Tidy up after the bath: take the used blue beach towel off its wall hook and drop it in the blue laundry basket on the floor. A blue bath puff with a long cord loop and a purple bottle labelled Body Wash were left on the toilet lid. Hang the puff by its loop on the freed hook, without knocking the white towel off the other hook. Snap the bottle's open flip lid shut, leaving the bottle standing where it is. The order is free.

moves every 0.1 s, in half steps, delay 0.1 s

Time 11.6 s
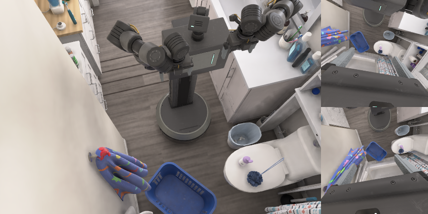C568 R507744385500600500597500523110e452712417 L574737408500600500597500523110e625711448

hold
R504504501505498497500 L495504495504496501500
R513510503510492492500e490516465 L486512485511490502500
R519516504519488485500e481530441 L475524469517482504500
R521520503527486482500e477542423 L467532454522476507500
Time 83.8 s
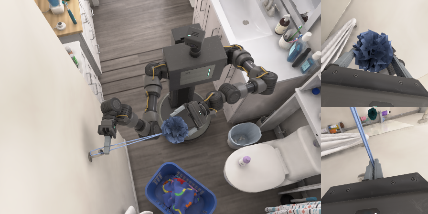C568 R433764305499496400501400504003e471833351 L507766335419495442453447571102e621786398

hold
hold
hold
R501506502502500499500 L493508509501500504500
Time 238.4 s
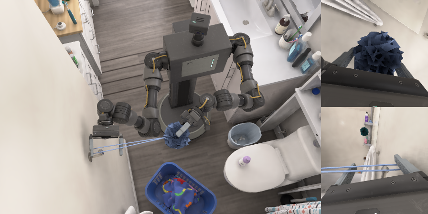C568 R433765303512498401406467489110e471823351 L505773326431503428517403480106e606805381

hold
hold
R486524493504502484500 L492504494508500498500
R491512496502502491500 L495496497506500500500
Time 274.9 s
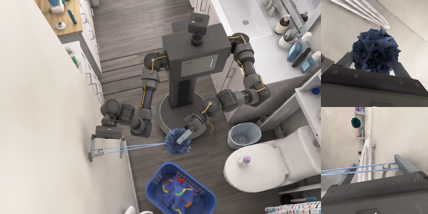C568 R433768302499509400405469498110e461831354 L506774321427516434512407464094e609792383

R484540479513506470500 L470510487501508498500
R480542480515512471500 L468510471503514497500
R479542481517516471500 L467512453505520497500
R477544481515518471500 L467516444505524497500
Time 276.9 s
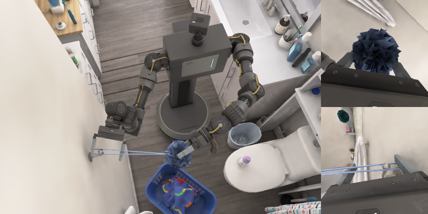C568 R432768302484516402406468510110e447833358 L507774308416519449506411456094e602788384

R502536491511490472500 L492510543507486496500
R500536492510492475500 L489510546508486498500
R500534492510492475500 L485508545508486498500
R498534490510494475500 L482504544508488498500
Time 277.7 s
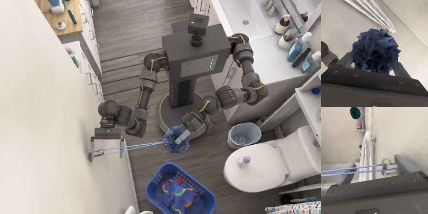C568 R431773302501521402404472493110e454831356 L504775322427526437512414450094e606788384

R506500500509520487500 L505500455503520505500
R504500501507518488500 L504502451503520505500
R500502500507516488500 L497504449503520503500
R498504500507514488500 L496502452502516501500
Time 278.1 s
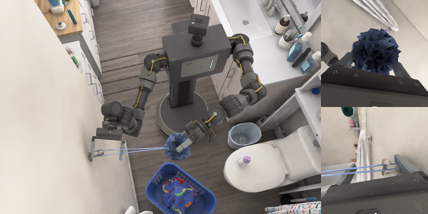C568 R431773301490524403404472503110e447833358 L506774314419527448507416445094e603786384

L494502469500510502500
hold
L500502498
hold
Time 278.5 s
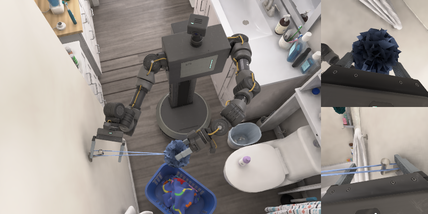C568 R430773301483526405404472509110e441832360 L505774307415528456502417444094e595781386

hold
R503500503504490517500
R501500504508484541500
R505498505506488548500
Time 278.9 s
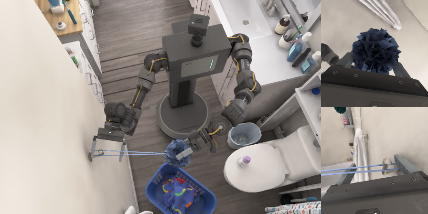C568 R431773301484526405406467507110e442832360 L506774307415527456503417444094e596782386

R512498507501496545500
R512500505502492557500
R505500503509484576500
R500500500516478585500 L501500498500496500500
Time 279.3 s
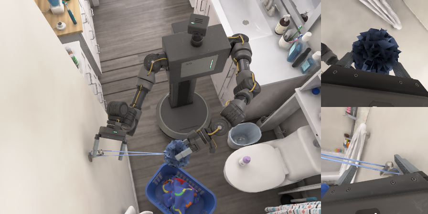C568 R432773302480523405424435500110e442835360 L505775307415527456503417444094e595782386

R500502500516478589460
R500502500517478589460
R500500500516480585460
R500500500510488555461
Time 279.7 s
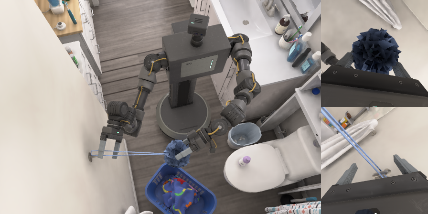C568 R432773302481523404477404482098e447836359 L505775307415527455503417444094e596782386

R500500500504496522500
R500500500
R500500500500500500460
R500500500500500500460
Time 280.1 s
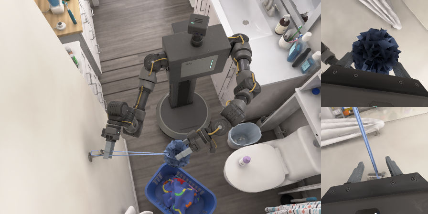C568 R432773302481523405503403476059e449837358 L505775307415527455503417444094e596782386

R500500500500500500460
R502500500500500498469
hold
hold
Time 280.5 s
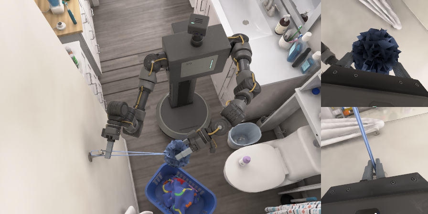C568 R432773302481523404502403477004e449837358 L505775307415527455503417444094e596782386

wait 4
R504500499
hold
hold
L500500498500498500516
hold
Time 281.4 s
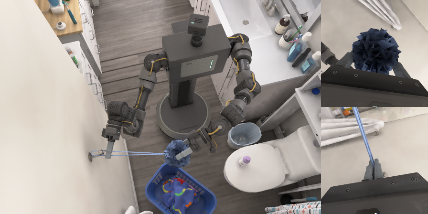C568 R432773302481522404503403477003e449837358 L506775307415527455503417444094e596782386

L498500499
hold
L500500500
L507498504
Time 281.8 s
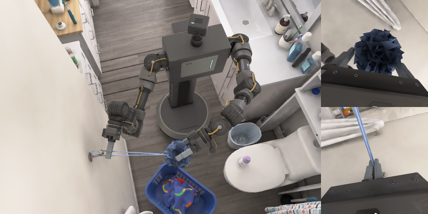C568 R432773302480523405502403477003e449837358 L505775307415527455503417444110e596782386

L519494510
L536490518
L546486525
L555482529
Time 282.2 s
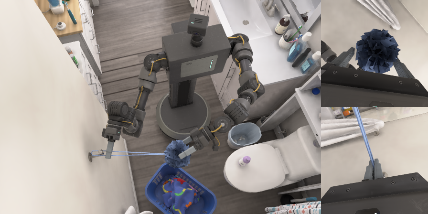C568 R432773302481523404502403477003e449837358 L510773310415527454504417444110e601783385

L560480534
L570478538e576502507
L574476541e582500512
L583476543
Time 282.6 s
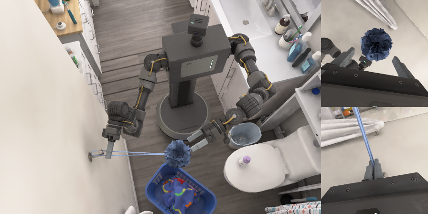C568 R432773302481523404502403477003e449837358 L523769317415527454504417444110e615785385

L587480542
L592484538
L596486537
L598488535
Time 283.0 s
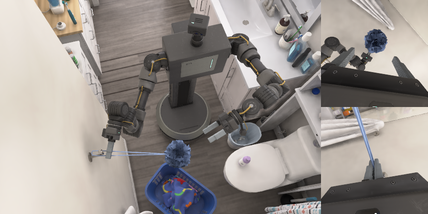C568 R432773302481522404502403477003e449837358 L541765325415527454504417445110e631786389

L595492533
L577492526
L552494518
L525498510
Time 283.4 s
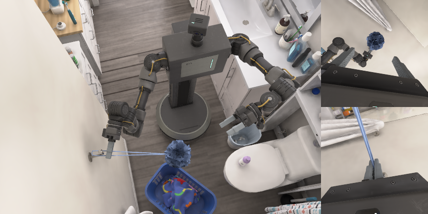C568 R433773302481523404502403477003e449837358 L559763330415527454504417444110e646788394

hold
hold
hold
hold
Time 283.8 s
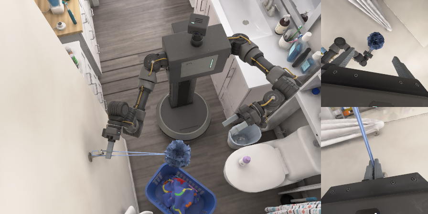C568 R432773302481523404502403477003e449837358 L561763331415527455503417444110e648788395

hold
hold
L500500498
L499500496
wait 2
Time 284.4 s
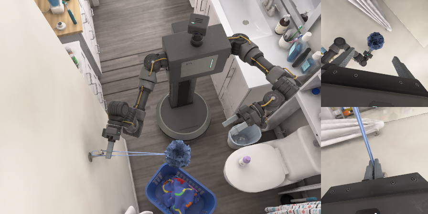C568 R432773302481523404502403477003e449837358 L561763331415527455503417444110e648788395

hold
R501502498499500504500
R503504497496500509500
R505510497494502516500
R507514496491502523500
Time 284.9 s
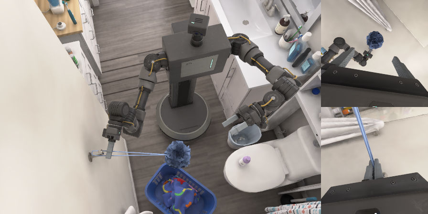C568 R433773302480521404505403478003e449838359 L561763331415527455503417444110e648788395

R509516496489502528500
R509516496487502530500
R509516496489504530500
R507518496491502529500
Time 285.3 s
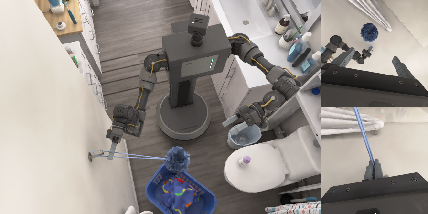C568 R434776302475510404523404484003e449847362 L561763331415527455503417444110e648788395

R505518497491502531500
R505518497493502531500
R501516498496504532500
R497518497498502532500
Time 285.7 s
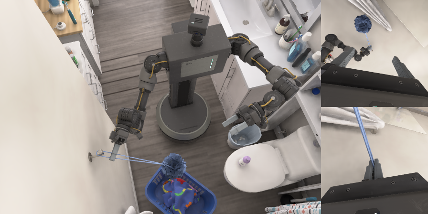C568 R435780301472498404544411489003e448856367 L561763331415527455503417444110e648788395

R495518497500502531500
R497518497500502531500
R495518497502504532500
R493520498502504532500
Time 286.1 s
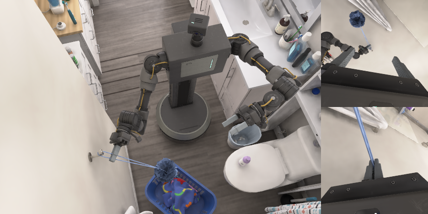C568 R434783301471491405563423488003e454864369 L561763331415527455503417444110e648788395

R489518499504504532500
R489518499504502530500 L498500500
R487516499506502530500
R487516499506502530500
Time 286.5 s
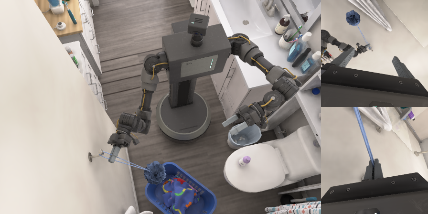C568 R432787301471486405579441484003e458869372 L561763331415527455503417444110e648788395

R484516500506504531500
R481516499506504531500
R481516499508504533500
R484514500508504531500
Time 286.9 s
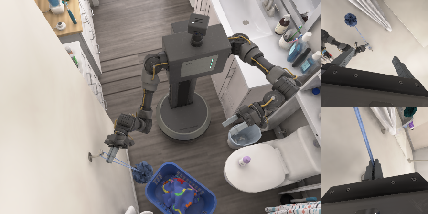C568 R429790301472484405590460480003e458872374 L561763331415527455503417444110e648788395

R485514500507502529500
R485514498507502527500
R489510499506502523500
R493510498505502519500
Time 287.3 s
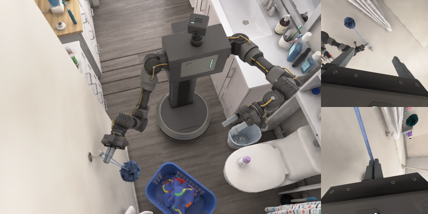C568 R425793302473483405595481476003e450873379 L560763331415527455503417444110e648788395

R497508497503502514500
hold
R503506495503500503500
hold
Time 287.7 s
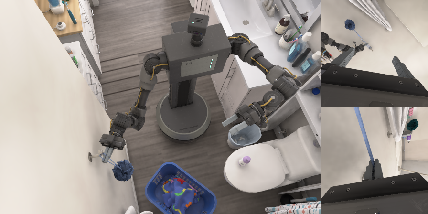C568 R423793302473482405596490475003e447874381 L560763331415527455503417444110e648788395

hold
R505506495
hold
R505506495502500501537
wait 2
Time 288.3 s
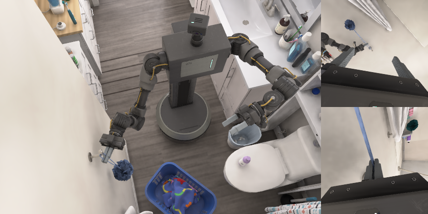C568 R423793302473482405596490475003e446874381 L561763331415527455503417444110e648788395

hold
hold
hold
R499498502
